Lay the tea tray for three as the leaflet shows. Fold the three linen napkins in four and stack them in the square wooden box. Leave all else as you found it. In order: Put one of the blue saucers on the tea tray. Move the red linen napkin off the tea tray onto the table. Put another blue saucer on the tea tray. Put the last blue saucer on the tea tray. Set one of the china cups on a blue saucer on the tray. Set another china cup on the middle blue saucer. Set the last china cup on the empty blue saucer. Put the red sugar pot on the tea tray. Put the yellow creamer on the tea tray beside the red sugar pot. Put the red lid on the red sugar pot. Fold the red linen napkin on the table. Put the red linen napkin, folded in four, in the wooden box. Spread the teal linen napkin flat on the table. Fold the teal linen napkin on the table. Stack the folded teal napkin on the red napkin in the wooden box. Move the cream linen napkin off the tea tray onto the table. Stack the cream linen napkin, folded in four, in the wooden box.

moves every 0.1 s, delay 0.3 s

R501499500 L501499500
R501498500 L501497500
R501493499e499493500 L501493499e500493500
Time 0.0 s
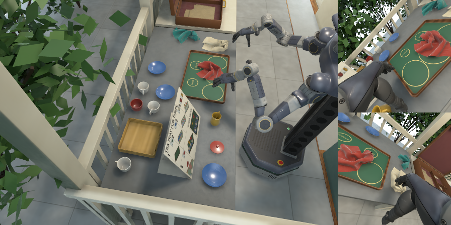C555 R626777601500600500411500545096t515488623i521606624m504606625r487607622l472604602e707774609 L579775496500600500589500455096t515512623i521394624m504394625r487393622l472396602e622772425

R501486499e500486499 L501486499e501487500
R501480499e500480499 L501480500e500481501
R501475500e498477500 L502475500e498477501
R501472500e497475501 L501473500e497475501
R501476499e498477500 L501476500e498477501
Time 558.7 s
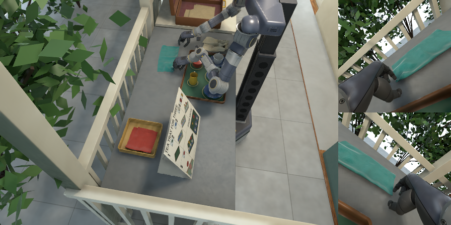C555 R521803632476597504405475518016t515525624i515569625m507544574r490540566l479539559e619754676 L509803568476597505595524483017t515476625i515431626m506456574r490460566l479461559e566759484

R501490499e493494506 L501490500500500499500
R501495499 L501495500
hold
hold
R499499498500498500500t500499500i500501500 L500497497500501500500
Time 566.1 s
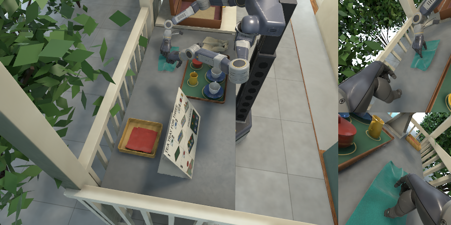C555 R491811604500600500482500402047t515504626i515587627m507544570r490540562l479540556e557731660 L502760530490599510574514434019t515477624i515429626m506456574r490460566l479461559e575694448

R501502499i500496500m500500497l500500498
R501502499t500506500i500495500m500500497r500501497l500501498
R501502498t500506500m500500497l500501498
Rt500507499i500495499
R502502499i500496499m500501498r500501499l500501499
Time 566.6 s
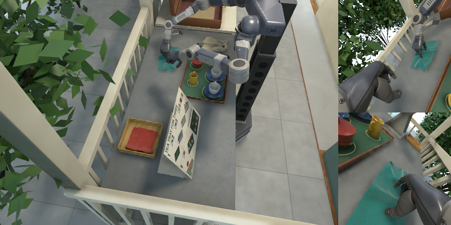C555 R491811604500600500482500402041t515507625i515583626m507544565r490540558l479540553e557731660 L502760530490599510574514434019t515477624i515429626m506456574r490460566l479461559e575694448

R502502499t501509499i501493499
R501502498t500509499i500493499r499502499
Rt500506500i500495500m500500501r499501500
R502501498t500502500i500501500m500499503r500500502l500500501
R501501498t500498500i500505500m500499506r500499504l501498506
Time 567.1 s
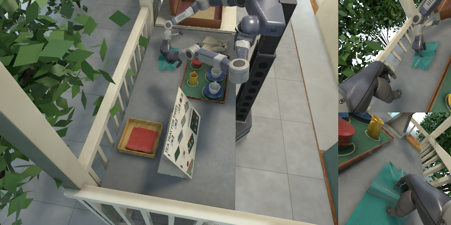C555 R491811603500600500482500402029t515516624i516575625m507545563r490542556l478541551e557731659 L502760530490599510574514434019t515477624i515429626m506456574r490460566l479461559e575694448

Rt500496500i499507500m500501508r500498507l501498507
R501501499i499506500m500500506r500499506
Rt500497500i500505500m500500505l500500503
Ri500503500m500499503r500500502l500500502
Rr500500502
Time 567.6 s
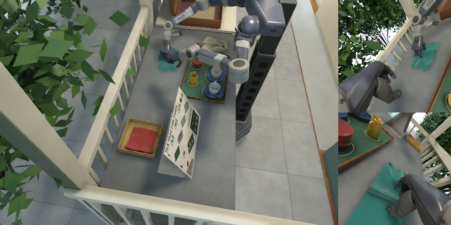C555 R491811602500600500482500402034t515514624i515580625m507545571r490540563l479539558e556731659 L502760530490599510574514434019t515477624i515429626m506456574r490460566l479461559e575694448

hold
R502501501t500498500
Rt500498501
Rt500500501
R501501500t501505500i501495500r500500499l500500499
R501502499t501510499i501490500m500500497r500500497l500500497
R501502499t501511499i501490500l501500497
R501501498t501511499i501491499m500500497r500500497
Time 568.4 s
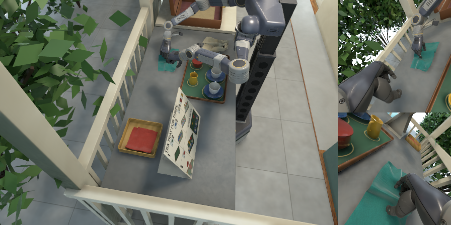C555 R491811602500600500482500402034t515514625i515580625m507544574r490540565l479539559e556731659 L502760530490599510574514434019t515477624i515429626m506456574r490460566l479461559e575694448

R501501498t500510499i500491499m500500497r500500497l501501497 L501500501
R501501498t500508499i500492499m500500497
Rt500507499i500494499m500500497r500500497
R501501499t500507499i500495499m500500497r500501497l500500498
R501500498i500496499m500500497l500500498
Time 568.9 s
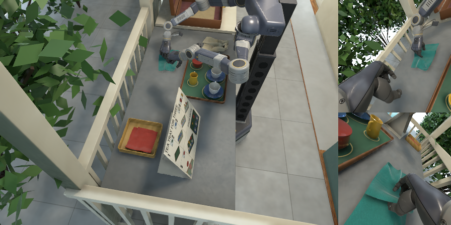C555 R491812601500600500482500402014t515527623i516567624m507544569r490540561l479540555e556731658 L502760530490599510574514434019t515477624i515429626m506456574r490460566l479461559e575694448

R501500498i500497500m500500497r500501497l500500498
R501500498t500504500i500497500m500500497l500501498 L501499501
R501500498t500504500i500497500m500501498r500501498
R501500498t500504499i500496499
R501500498t501504499i501496499m500501499r499501499l500501499e497497497
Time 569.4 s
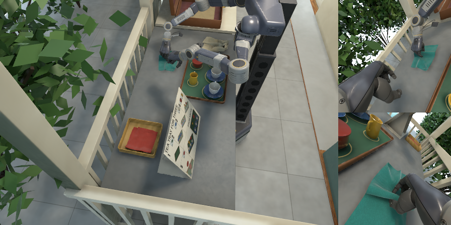C555 R490812600500600500482500402004t515533622i516561624m507544564r490541557l479540552e556731657 L502760530490599510574514434019t515477624i515429626m506456574r490460566l479461559e575694448

R500500498t501504499
R500499499
Rt500502500i500498500r500501500
Rt500502500
Rt500502500i500498500
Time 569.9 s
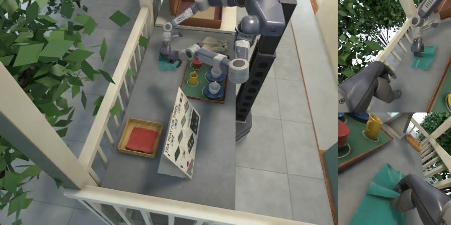C555 R490812598500600500482500402000t516538622i517557623m507545562r490543556l478542551e555730657 L502760530490599510574514434019t515477624i515429626m506456574r490460566l479461559e575694448

hold
Rt500501500i500499500m500500501
Rt499499501i499501501m500500502r500499501l501499501
Ri499500500m500500503r500499502l501499502
Rt500504499i500496499m500500502
Rt501505499i501494499m499500500r500501500
Ri501495499m500500499r500501499l500501499
Rt501505499m500500498
Rt500506498i500495498r500500499
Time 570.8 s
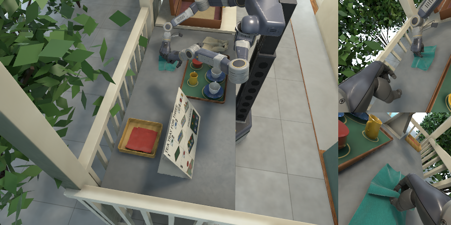C555 R490812598500600500482500402000t515539623i516557624m507545565r490542558l479541552e555730657 L502760530490599510574514434019t515477624i515429626m506456574r490460566l479461559e575694448

hold
Ri501495498
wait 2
R501498500
R501495500
R501492501
R501489501
R502487500
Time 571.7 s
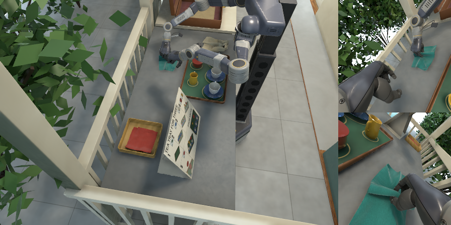C555 R490811598500600500482500402000t516540623i517556624m507545563r490543556l478542551e555730657 L502760530490599510574514434019t515477624i515429626m506456574r490460566l479461559e575694448

R502486500
R501486500
R501486501
R501485501
R501483501
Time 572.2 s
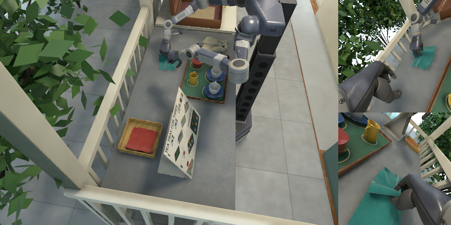C555 R490804598500600500482500402000t516540623i517556624m507545563r490543556l478542551e555727660 L502760530490599510574514434019t515477624i515429626m506456574r490460566l479461559e575694448

R501481500e499488504
R501481500e499486504
R501481501
R502481500
R501480500
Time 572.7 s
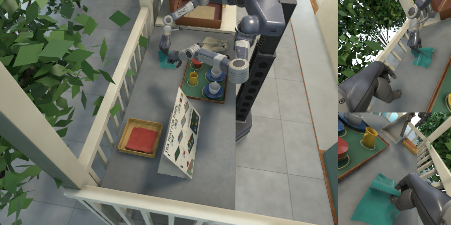C555 R490795598500600500482500402000t516540623i517556624m507545563r490543556l478542551e555721663 L502760530490599510574514434019t515477624i515429626m506456574r490460566l479461559e575694448

R501481500
R501481501
R502481501e498487502
R501480501
R501481500
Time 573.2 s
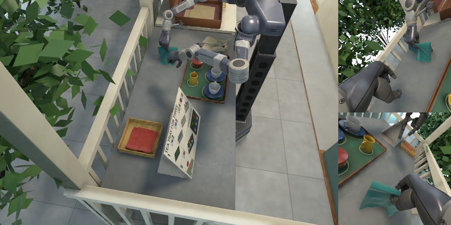C555 R490786598500600500482500402000t516540623i517556624m507545563r490543556l478542551e555716665 L502760530490599510574514434019t515477624i515429626m506456574r490460566l479461559e575694448

R502481500
R501481501
R501482501
R502484500
R501488500
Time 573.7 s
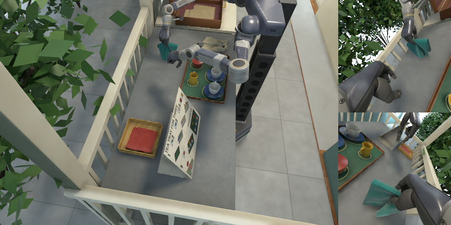C555 R490775598500600500482500402000t516540623i517556624m507545563r490543556l478542551e555709667 L502760530490599510574514434019t515477624i515429626m506456574r490460566l479461559e575694448

R501493501
hold
hold
hold
hold
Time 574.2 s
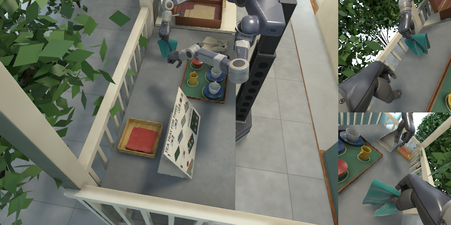C555 R490769598500600500482500402000t516540623i517556624m507545563r490543556l478542551e555707667 L502760530490599510574514434019t515477624i515429626m506456574r490460566l479461559e575694448

hold
hold
hold
hold
hold
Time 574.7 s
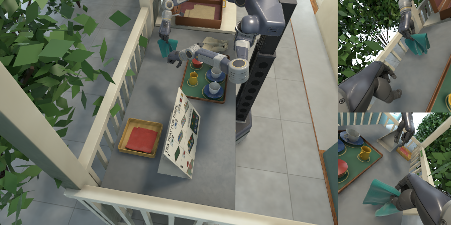C555 R490769598500600500482500402000t516540623i517556624m507545563r490543556l478542551e555707667 L502760530490599510574514434019t515477624i515429626m506456574r490460566l479461559e575694448

hold
hold
hold
hold
hold
